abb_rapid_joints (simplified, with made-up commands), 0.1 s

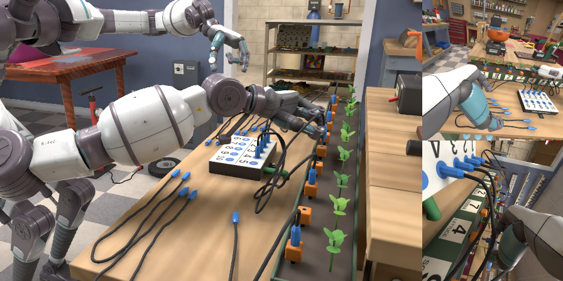R joints 92 26 -47 82 51 -31 -68, 1037 -45 131, 93 -3 -36, 7 99 11, 0, tips 25 42 134, 27 68 136, 9 56 79. L joints 93 82 -52 126 69 -48 80, 692 287 192, 18 -62 -76, -96 -28 0, 50, tips 21 -9 153, 21 -106 154, 8 -54 93. Torso joints 283. Base. Camera 1084 -857 409, -35 86 -37, 93 37 0
T_ROB_R: MoveAbsJ [91.8,25.9,-46.9,81.8,50.5,-31.0,-68.4], v10, fine, tool0;
T_ROB_R: g_MoveTo 0.0;
T_ROB_R: Set_thumb [24.9,41.7,133.5];
T_ROB_R: Set_index [27.4,67.6,135.6];
T_ROB_R: Set_middle [8.5,56.0,78.5];
T_ROB_L: MoveAbsJ [93.0,81.7,-52.2,126.4,69.1,-47.7,80.4], v10, fine, tool0;
T_ROB_L: g_MoveTo 50.3;
T_ROB_L: Set_thumb [21.3,-9.4,153.4];
T_ROB_L: Set_index [21.2,-106.0,154.4];
T_ROB_L: Set_middle [8.2,-54.2,92.9];
Set_torso [283.3];
Set_base [0.0,0.0,0.0];

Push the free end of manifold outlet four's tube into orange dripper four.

T_ROB_R: MoveAbsJ [92.4,26.3,-48.4,81.9,50.2,-31.6,-70.2], v60, fine, tool0;
T_ROB_R: g_MoveTo 0.5;
T_ROB_R: Set_thumb [24.9,47.9,131.4];
T_ROB_R: Set_index [28.4,60.5,131.0];
T_ROB_R: Set_middle [8.6,56.0,78.4];
T_ROB_L: g_MoveTo 49.8;
T_ROB_L: Set_thumb [21.9,-9.6,153.2];
T_ROB_L: Set_index [21.3,-106.1,154.4];
T_ROB_L: Set_middle [8.1,-53.7,92.5];
